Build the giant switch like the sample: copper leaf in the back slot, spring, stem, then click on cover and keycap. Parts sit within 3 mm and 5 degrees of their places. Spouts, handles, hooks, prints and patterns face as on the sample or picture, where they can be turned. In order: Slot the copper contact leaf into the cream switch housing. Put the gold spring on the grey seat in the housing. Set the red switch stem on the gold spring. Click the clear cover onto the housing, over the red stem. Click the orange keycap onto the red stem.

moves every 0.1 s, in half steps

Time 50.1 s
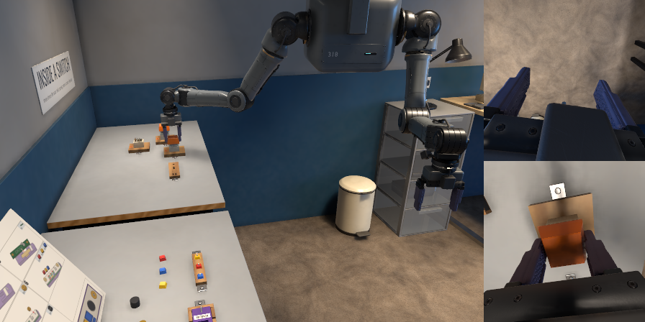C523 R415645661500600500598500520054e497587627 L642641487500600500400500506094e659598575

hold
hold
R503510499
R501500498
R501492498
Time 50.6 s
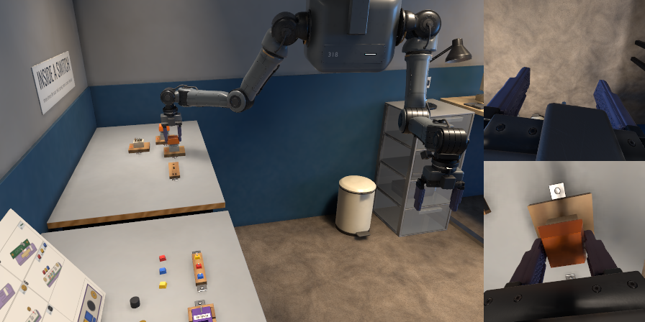C523 R415645661500600500598500520054e497587627 L642641487500600500400500506094e659598575

R500486500
R500488500
R500492500
R500496500
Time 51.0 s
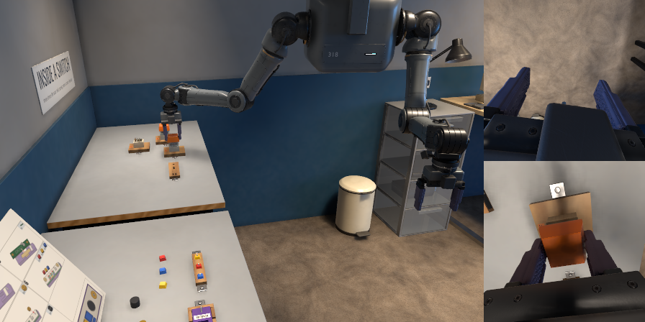C523 R415642661500600500598500520054e497587627 L643641487500600500400500506094e659598575

hold
hold
R498500499500500500513
hold
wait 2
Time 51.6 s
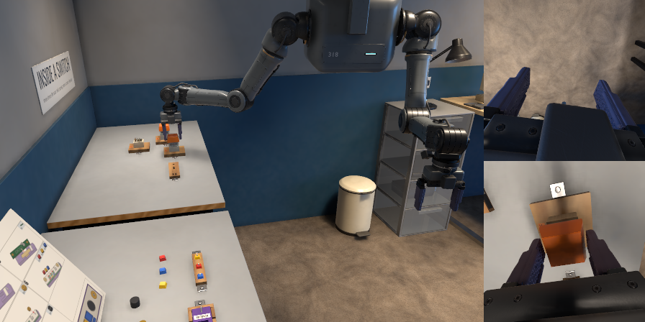C523 R415642661500600500598500520067e497587627 L643641487500600500400500506094e659598575

hold
hold
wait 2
R503478499500500500527
R503454499
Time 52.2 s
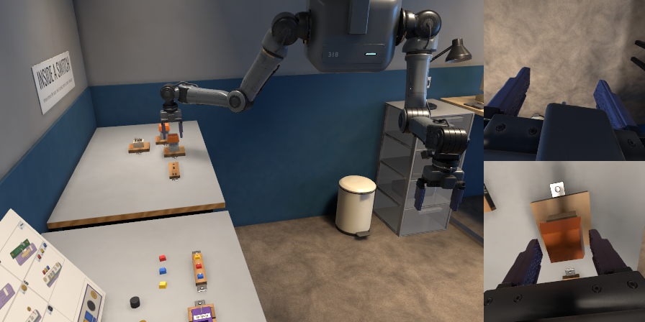C523 R415639661500600500598500520067e497587626 L643641487500600500400500506094e659598575

R511430494
R524418488
R541426484
R548444480
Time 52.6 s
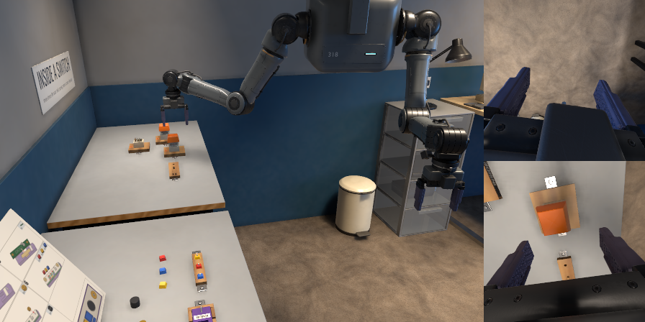C523 R422622658499600500598501520094e497589618 L642641487500600500400500506094e659598575

R533470487
R510490495
hold
hold
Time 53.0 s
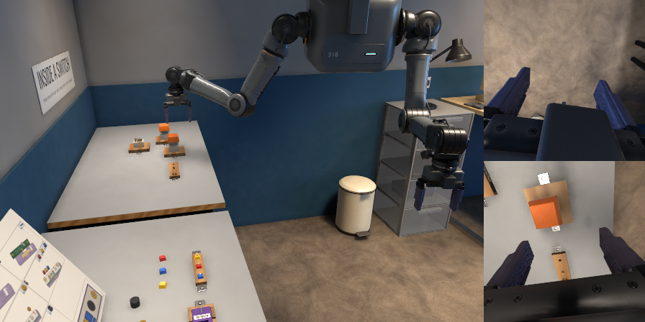C523 R424620657500600500598500520094e498590615 L642641487500600500400500506094e659598575

hold
hold
hold
hold
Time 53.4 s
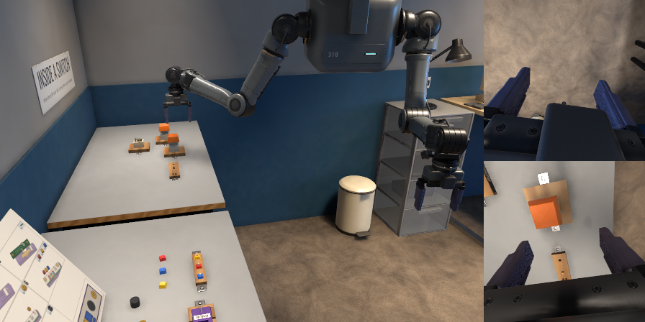C523 R424620657500600500598500520094e498590615 L643641487500600500400500506094e659598575

hold
hold
hold
hold
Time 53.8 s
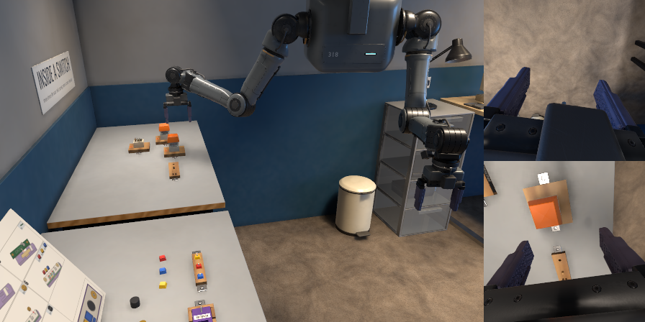C523 R424620657500600500598500520094e498590615 L643641487500600500400500506094e659598575

done
